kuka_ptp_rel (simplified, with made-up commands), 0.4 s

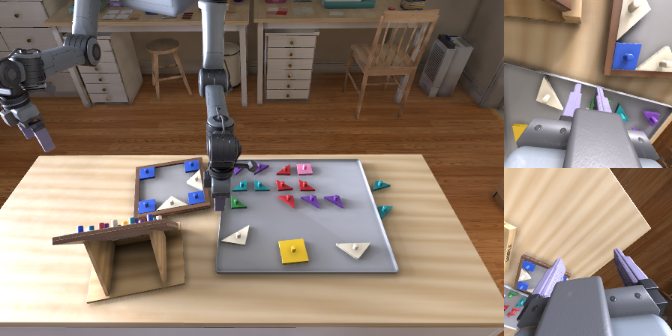R joints 35 -10 -20 74 10 -110 22, 581 -50 209, 0 0 -100, -16 -99 0, 94. L joints 14 2 36 86 0 -99 -93, 449 466 64, 6 -10 -99, -84 -54 1, 27. Torso joints 643. Camera 952 838 788, -64 -34 -69, -45 89 -1

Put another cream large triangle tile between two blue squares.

R: PTP_REL {A1 -0.03, A2 0.03, A3 0.00, A4 0.05, A5 0.00, A6 -0.03, A7 -0.01}
L: PTP_REL {A1 9.61, A2 10.64, A3 0.67, A4 -20.41, A5 -7.77, A6 5.72, A7 -9.50}
